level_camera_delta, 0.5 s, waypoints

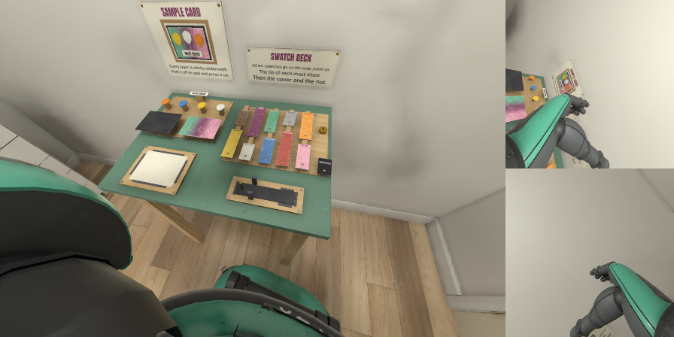R 284 -12 269, -48 4 88, 87 -11 48, 96, tips 15 -12 123, 21 106 124, 4 106 125, -13 107 122, -28 104 102. L -31 10 382, 68 5 73, 72 -27 -64, 96, tips 15 12 123, 20 -106 124, 4 -95 125, -13 -101 123, -28 -103 103. Base. Head 23 47. Camera 1243, -5 82 56, 100 7 0

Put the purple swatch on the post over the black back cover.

R500500500i500500500r500500500 L500500500500500500476i495500500m502552450r502560444l506563459 B500500500
